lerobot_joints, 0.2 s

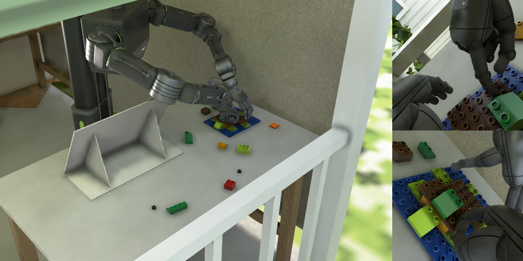R joints 80 26 -112 88 86 -33 -8, 494 -12 44, -4 -9 -100, 32 94 -10, 0, tips 28 65 79, 24 92 102, 5 34 54, -8 32 50, -18 31 46. L joints 63 42 -91 102 41 -46 42, 515 95 53, 0 0 -100, -83 55 0, 81, tips 12 22 97, 18 -99 98, 4 -100 100, -11 -100 96, -24 -97 79. Torso joints 764. Base. Camera 806 -1604 1077, -22 81 -55, 96 27 0
{"right_j1.pos": 79.6, "right_j2.pos": 25.7, "right_j3.pos": -111.7, "right_j4.pos": 88.2, "right_j5.pos": 85.6, "right_j6.pos": -32.6, "right_j7.pos": -8.1, "right_grip.pos": 0, "right_thumb_x.pos": 27.6, "right_thumb_y.pos": 65.3, "right_thumb_z.pos": 79.2, "right_index_x.pos": 24.1, "right_index_y.pos": 92.2, "right_index_z.pos": 101.9, "right_middle_x.pos": 4.8, "right_middle_y.pos": 33.6, "right_middle_z.pos": 54.0, "right_ring_x.pos": -8.0, "right_ring_y.pos": 31.6, "right_ring_z.pos": 49.6, "right_little_x.pos": -18.2, "right_little_y.pos": 31.2, "right_little_z.pos": 45.9, "left_j1.pos": 62.8, "left_j2.pos": 42.2, "left_j3.pos": -90.6, "left_j4.pos": 102.1, "left_j5.pos": 41.3, "left_j6.pos": -45.7, "left_j7.pos": 42.0, "left_grip.pos": 100, "left_thumb_x.pos": 12.3, "left_thumb_y.pos": 22.3, "left_thumb_z.pos": 96.8, "left_index_x.pos": 17.6, "left_index_y.pos": -99.3, "left_index_z.pos": 98.4, "left_middle_x.pos": 3.6, "left_middle_y.pos": -100.2, "left_middle_z.pos": 99.7, "left_ring_x.pos": -10.8, "left_ring_y.pos": -100.5, "left_ring_z.pos": 96.5, "left_little_x.pos": -23.8, "left_little_y.pos": -97.2, "left_little_z.pos": 78.7, "t1.pos": 763.7, "forward.pos": 0.0, "left.pos": 0.0, "turn_left.pos": 0.0}

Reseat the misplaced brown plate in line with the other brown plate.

{"right_j1.pos": 79.5, "right_j2.pos": 24.1, "right_j3.pos": -112.9, "right_j4.pos": 86.4, "right_j5.pos": 85.1, "right_j6.pos": -34.5, "right_j7.pos": -7.4, "right_grip.pos": 0, "right_thumb_x.pos": 27.6, "right_thumb_y.pos": 65.2, "right_thumb_z.pos": 79.2, "right_index_x.pos": 20.2, "right_index_y.pos": 69.0, "right_index_z.pos": 106.0, "right_middle_x.pos": 4.8, "right_middle_y.pos": 33.6, "right_middle_z.pos": 53.9, "right_ring_x.pos": -7.9, "right_ring_y.pos": 31.6, "right_ring_z.pos": 50.3, "right_little_x.pos": -18.1, "right_little_y.pos": 31.2, "right_little_z.pos": 45.8, "left_j1.pos": 62.3, "left_j2.pos": 41.6, "left_j3.pos": -90.7, "left_j4.pos": 101.0, "left_j5.pos": 41.0, "left_j6.pos": -45.1, "left_j7.pos": 41.9, "left_grip.pos": 100, "left_thumb_x.pos": 12.4, "left_thumb_y.pos": 19.5, "left_thumb_z.pos": 97.9, "left_index_x.pos": 17.6, "left_index_y.pos": -99.3, "left_index_z.pos": 97.4, "left_middle_x.pos": 3.6, "left_middle_y.pos": -98.4, "left_middle_z.pos": 99.7, "left_ring_x.pos": -10.9, "left_ring_y.pos": -101.0, "left_ring_z.pos": 96.0, "left_little_x.pos": -23.6, "left_little_y.pos": -97.2, "left_little_z.pos": 78.8, "t1.pos": 762.8, "forward.pos": 0.1, "left.pos": 0.0, "turn_left.pos": 0.0}
